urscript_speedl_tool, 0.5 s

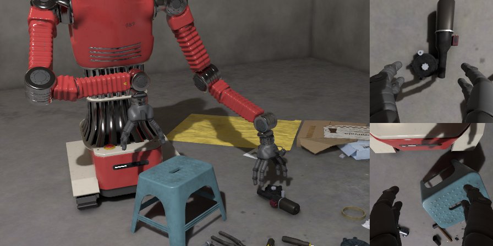R -181 584 1519, 0 100 0, 96 0 29, 126, tips 18 -74 147, 18 74 147, -18 74 147, -18 -74 147. L 315 813 1643, 8 99 -12, -80 0 -59, 120, tips 18 68 147, 18 -68 147, -18 -68 147, -18 68 147. Camera 899, -1 32 95, 100 4 0

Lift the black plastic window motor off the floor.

speedl(in_tool([0.000, 0.000, 0.000, 0.00, 0.00, 0.00]), a=5) # right
rq_move(0) # right
set_thumb([0.000, 0.000, 0.000]) # right
set_index([0.000, 0.000, 0.000]) # right
set_middle([0.000, 0.000, 0.000]) # right
set_ring([0.000, 0.000, 0.000]) # right
speedl(in_tool([0.003, -0.002, 0.010, 0.00, 0.00, 0.00]), a=5) # left
rq_move(13) # left
set_thumb([0.000, 0.000, 0.000]) # left
set_index([0.000, 0.000, 0.000]) # left
set_middle([0.000, 0.000, 0.000]) # left
set_ring([0.000, 0.000, 0.000]) # left
